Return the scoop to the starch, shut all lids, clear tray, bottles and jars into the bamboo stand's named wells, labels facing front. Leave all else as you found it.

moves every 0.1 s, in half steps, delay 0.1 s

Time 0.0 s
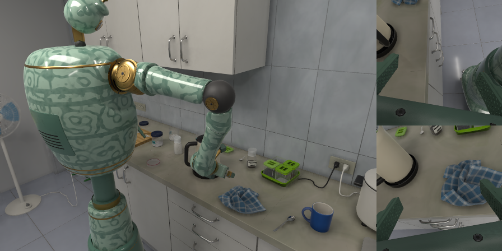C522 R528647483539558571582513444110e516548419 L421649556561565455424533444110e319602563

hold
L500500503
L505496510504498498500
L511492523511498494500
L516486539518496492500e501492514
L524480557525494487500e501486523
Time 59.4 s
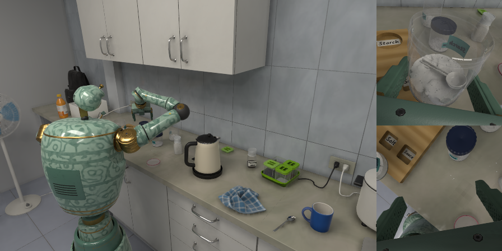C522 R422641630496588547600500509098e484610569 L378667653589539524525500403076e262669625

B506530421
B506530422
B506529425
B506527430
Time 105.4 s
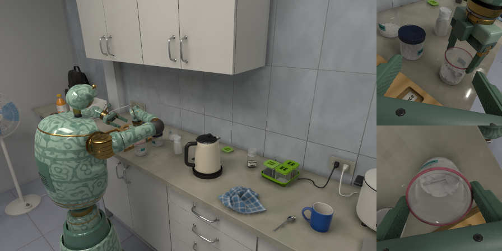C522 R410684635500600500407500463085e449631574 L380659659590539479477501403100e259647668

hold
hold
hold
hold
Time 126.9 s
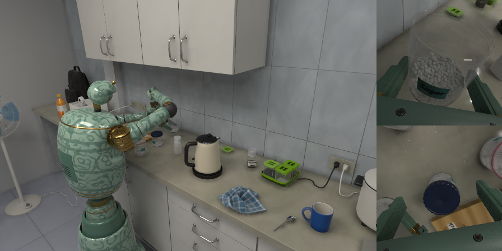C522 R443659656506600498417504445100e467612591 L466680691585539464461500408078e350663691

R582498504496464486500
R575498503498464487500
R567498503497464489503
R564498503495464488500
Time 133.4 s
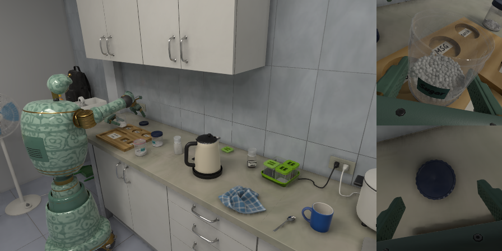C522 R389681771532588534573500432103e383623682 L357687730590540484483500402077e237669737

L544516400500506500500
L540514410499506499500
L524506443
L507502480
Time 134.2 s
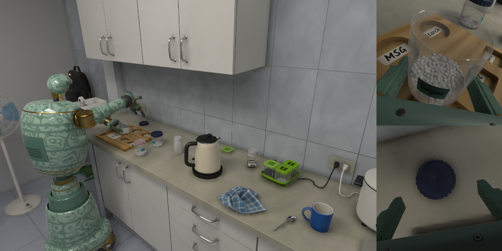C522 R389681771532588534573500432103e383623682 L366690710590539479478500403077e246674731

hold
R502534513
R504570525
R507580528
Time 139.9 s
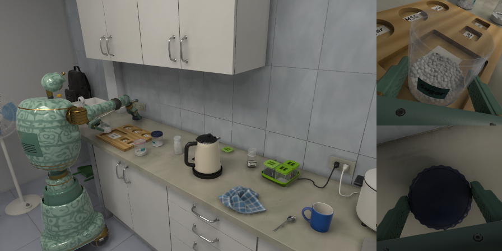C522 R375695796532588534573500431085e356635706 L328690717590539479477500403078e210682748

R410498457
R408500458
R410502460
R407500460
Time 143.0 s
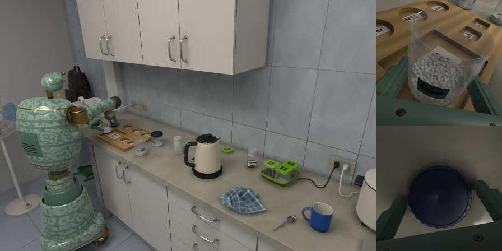C522 R327703775520595522573500432098e356631706 L328690717590539479477500403078e210682748

R497500497474502523500
R497498497476500524500
R497498497479492521500
R498498496485460511500
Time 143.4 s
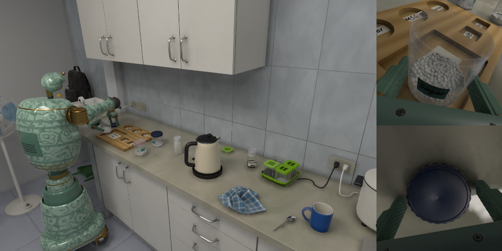C522 R327703775502600502574500433098e353634708 L328690717590539479477500403078e210682748

R499498499493424505500
R499498499499406501500
R500498500501400501500
R500498500501400501500
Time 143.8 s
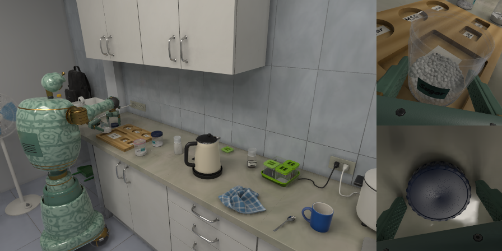C522 R327703775500600499598500480098e352633709 L328690716590539479477500403078e210682748

R501498499500400500500
R499500499500402500500
R499500499500402500500
R500498500500402500500
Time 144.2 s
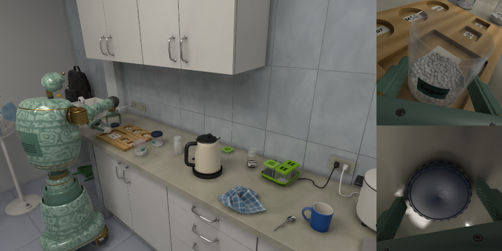C522 R327703775500600500581500558098e351632709 L328690717590539479477500403078e210682748

R500498500501400501500
R501498499501400501500
R500500497500408500500
R499502499500442500500
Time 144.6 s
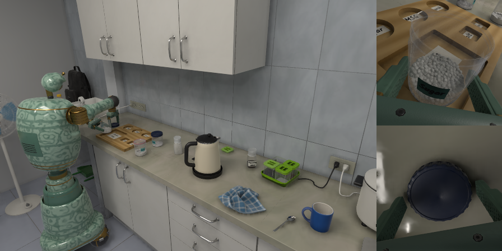C522 R327703775500600500531500595098e351631709 L328690717590539479477500403078e210682748

R499504499
hold
hold
hold
R500498500500500500460
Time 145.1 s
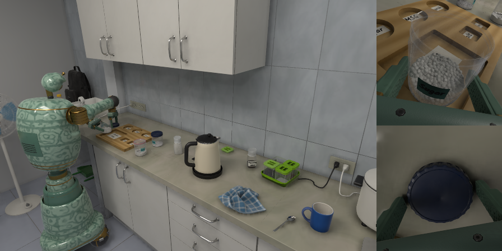C522 R327703775500600500514500599098e351631709 L328690717590539479477500403078e210682748

R500498500500500500460
R499500499500500500460
R499500499500500500490
R499490499500500500490
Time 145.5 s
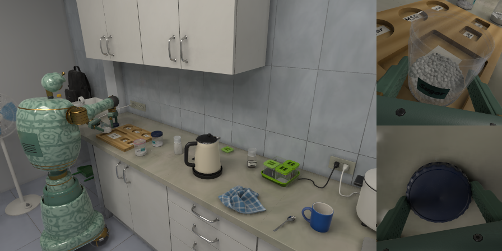C522 R327703775500600500514500599085e351631709 L328690716590539479477500403078e210682748

R500474500500500500490
R500460500
R499458499
R499466499
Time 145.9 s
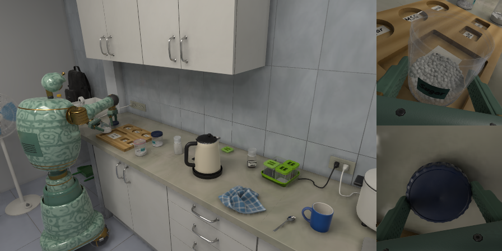C522 R327697775500600500514500599085e352627709 L328690716590539479477500403078e210682748

hold
R501494499
hold
hold
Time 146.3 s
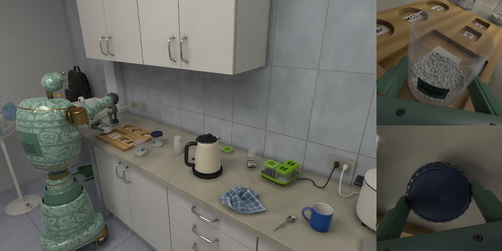C522 R327695775500600500514500599085e352625708 L328690717590539479477500403078e210682748

hold
R499458499500490500500 L498498538
R500416497500480500500 L496498577
R500394497500476500500 L493498598
R500398494500474500500 L494498597
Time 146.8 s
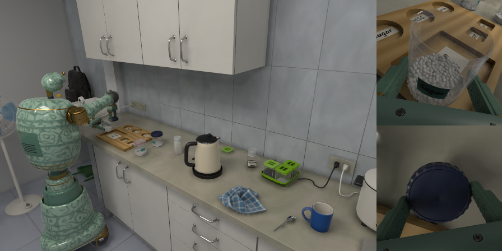C522 R327686775500600500507500600085e352620707 L327690724590539479477500403077e208678751

R503400484500474500500 L495498595
R505404470499472499500 L495498590
R510420447499470499500 L497498554
R513438426499468501500
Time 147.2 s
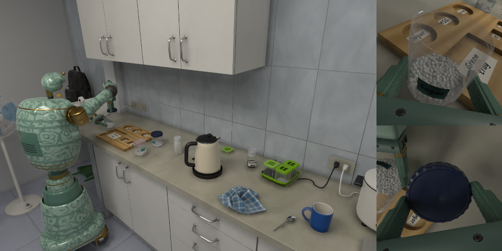C522 R328663770500600500484500599085e355605701 L326690746590539479477500403077e205669756

R516460410499468501500
R520478403497472500500 L500498497
R520490400497474500500
R518496398497474500500
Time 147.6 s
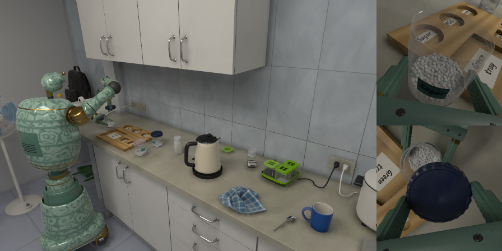C522 R331655751500600500463500593085e368599686 L326690747590539479477500403077e205669756

R518498398499472501500
R520500397500472500500
R518500398499476499500
R516500407497482500500
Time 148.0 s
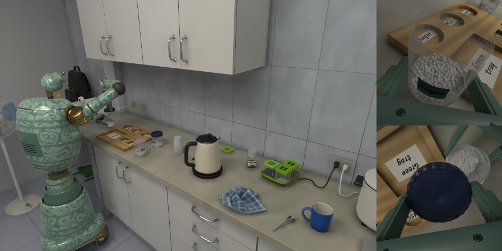C522 R335655730500600501445499583085e379599669 L326690747590539479477500403078e205669756

R508500443497490500500
R503502479
hold
hold
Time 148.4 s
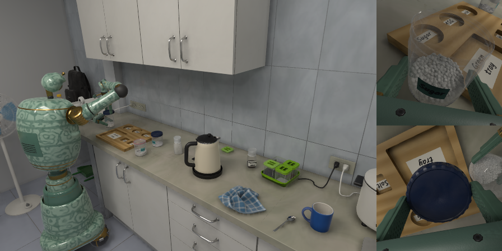C522 R337655720500600500440500580085e382600664 L326690747590539479477500403078e205669756

hold
hold
hold
R500500497
hold
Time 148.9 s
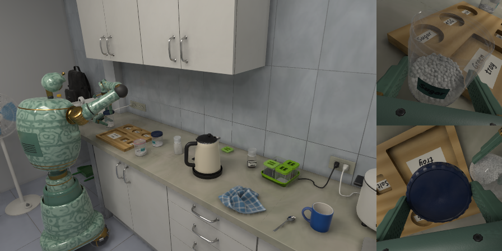C522 R337656720500600500440500580085e382600664 L326690747590539479477500403078e205669756

hold
hold
R483510534505492494500
R467520567511486488500
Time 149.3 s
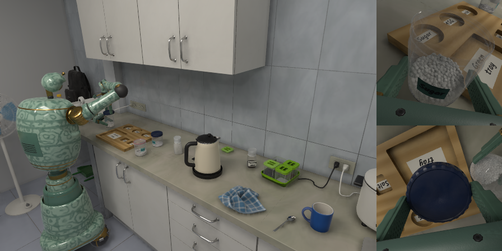C522 R337656720500600500440500580085e382600664 L326690747590539479477500403078e205669756

R459526582512482487500
R459526582513482488500
R461526580516482488500
R463526577516482488500
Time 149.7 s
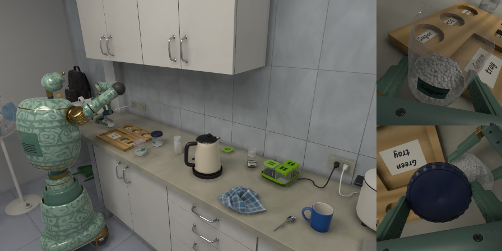C522 R330661736509599507431501572085e374599679 L326690747590539479477500403078e205669756

R476526551509488492500
R493526520
R503524503
R504518501
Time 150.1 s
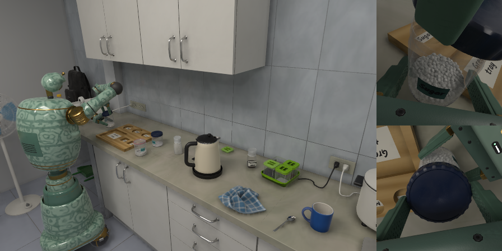C522 R325667747513598515425500566085e368602688 L326690747590539479477500403078e205669756

R503512505
R505506507497500503500
R506504505491500508500
R506506503485500514500
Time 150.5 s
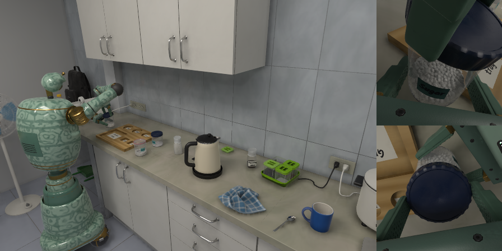C522 R326670748512598514425500566085e368603689 L326690747590539479477500403078e205669756

R503510503483500517500
R501512501483500517500
R499510499488500511500
R499506499
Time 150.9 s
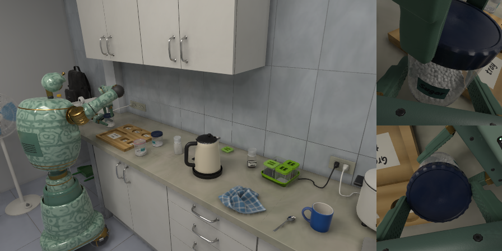C522 R327672748500600500425499566085e369607690 L327690747590539479478500403078e205669756

R499502499
hold
hold
hold
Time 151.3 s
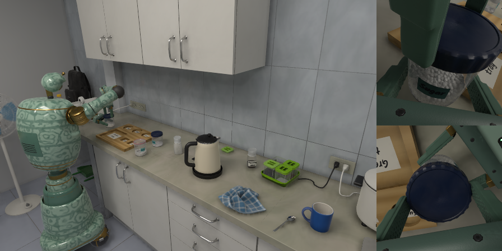C522 R326672748499600500425499566085e369608690 L326690747590539479478499403077e205669756

hold
R500504500
R500504500501506499500
R501504499500542497500
R501504499500582497500
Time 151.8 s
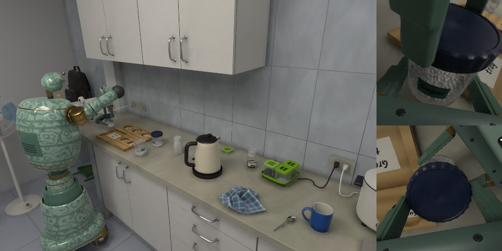C522 R326673748499600500428499570085e369608691 L326690747590539479477499403077e205669756

R500504500501600499500
R500502500501604499500
R500502500501606499500
R500502500501606499500
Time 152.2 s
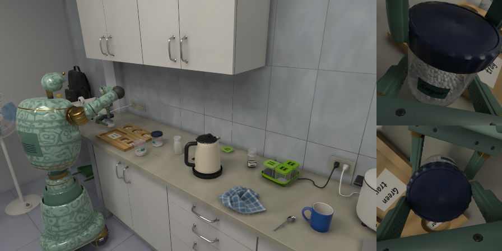C522 R326673748500600500492500600085e370609691 L326690747590539479477499403077e205669756

R500502500501606499500
R501502501501606499500
R501502501501604499500
R501502501501606499500
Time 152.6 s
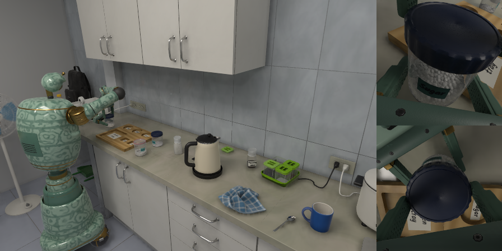C522 R326673748499600500556501583085e370611691 L326690747590539479478499403077e205669756

R501502501501608499500
R501502501503606497500
R501502501501604496500
R501502501501606496500
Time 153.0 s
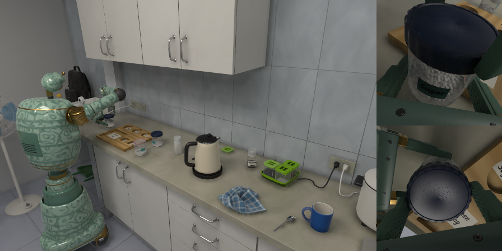C522 R326673748499600500599501512085e371614691 L326690747590539479478500403077e205669756

R501502501501606496500
R503502503501606496500
R503502503501606496500
R503502503501606496500
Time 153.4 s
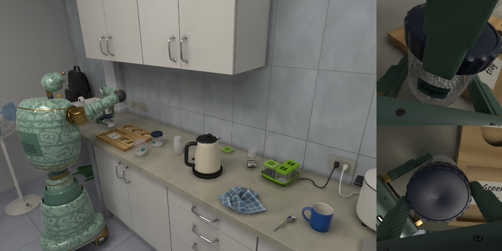C522 R326673748499600500580501440085e371617692 L327690747590539479478499403077e205669756

R503500500500606497500e499508504
R503500500500606497500
R503500500500606497500
R501500501500608497500
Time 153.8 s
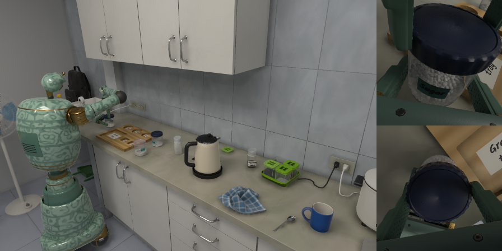C522 R326673748499600500526500403085e372618692 L327690747590539479478499403077e205669756

R503502500500606497500
R503502500500606497500
R503500500500606497500
R501500501501602499500
